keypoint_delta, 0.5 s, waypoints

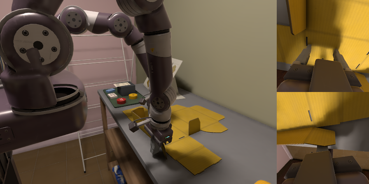R 49 391 488, -9 98 20, 49 21 -85, 0. L 77 408 723, 0 100 0, 49 0 -87, 76. Base. Camera 1272, -1 33 95, 100 3 0

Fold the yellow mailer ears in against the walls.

R557513505496498504501500496 L498511501499500498499500498 B500500500
